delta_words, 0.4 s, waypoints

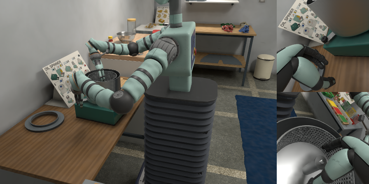R -218 530 1290, 10 99 7, 23 5 -97, 81, tips 13 -10 103, 20 87 105, 5 91 105. L -311 590 1082, 0 100 1, 47 1 -88, 29, tips 13 -18 104, 20 -60 105, 5 -60 105. Base. Camera 1501, 0 43 90, 100 1 0

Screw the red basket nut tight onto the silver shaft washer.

R right 5 up 32 away 12 tipaway 0 close 19t500514502i500489500m500486500 L right 0 close 1t500500500m500499500 B500500500
